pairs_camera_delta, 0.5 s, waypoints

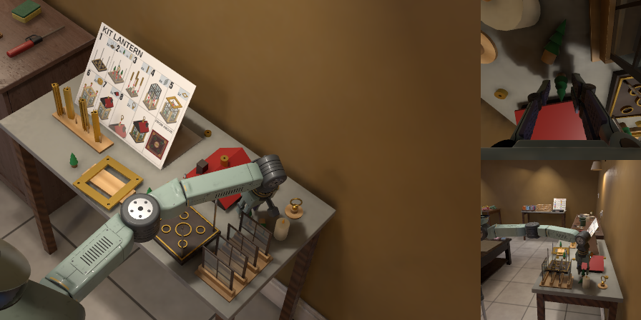R 26 146 1816, -22 47 85, -82 38 -42, 37. Base. Camera 1504, 8 -65 -75

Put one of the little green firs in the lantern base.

position x=-1 y=+9 z=+10 rotation rx=+0.0 ry=+0.1 rz=-0.1
